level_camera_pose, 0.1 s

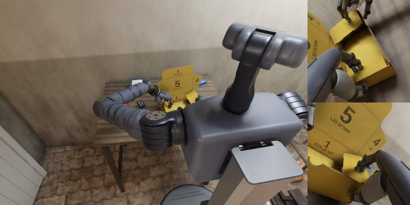R 256 804 807, -8 85 53, -12 -53 84, 46, tips 15 17 124, 23 75 125, 8 81 124, -10 41 61, -22 40 55. L 45 815 811, -1 100 -1, -94 -1 -33, 31, tips 16 -25 123, 24 -70 125, 6 -72 125, -10 -40 63, -21 -39 57. Base. Camera 873, -3 69 73, 100 4 0
R564701452492585553488447584046t500500500i500500500m500500500r500500500l500500500 L511704453499600499406499467031t500500500i500500500m500500500r500500500l500500500 B500500500

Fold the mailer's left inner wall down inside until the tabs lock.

R565704453493587550488450586031t500501500i500501500m499493501r500500499 L511705454487599495405486472026t500497500i500502500m500502500l501500500
